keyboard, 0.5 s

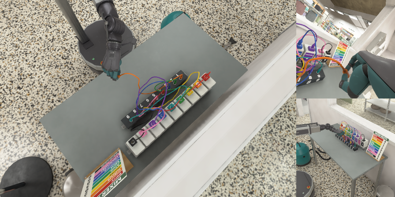R -134 702 298, -1 90 -44, -13 -44 -89, 0, tips 18 35 104, 19 59 104, 7 33 70, -8 29 64, -17 31 57. Base. Camera 948, 2 96 27, 100 -2 0

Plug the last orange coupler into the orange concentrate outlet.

> d139 r18 w11 q2 l23
